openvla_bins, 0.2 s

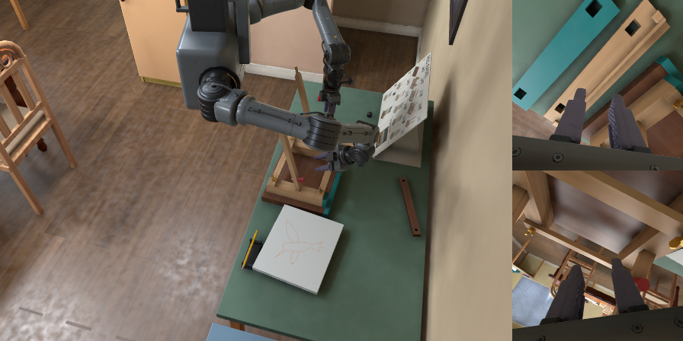R 239 -27 1733, -62 19 77, 5 98 -20, 34. L 307 -246 1927, 2 66 75, 23 73 -64, 30. Base. Camera 1464, -2 -66 -75

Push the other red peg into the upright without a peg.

128 128 128 128 128 128 93 128 99 155 127 118 116 81 128 128 128
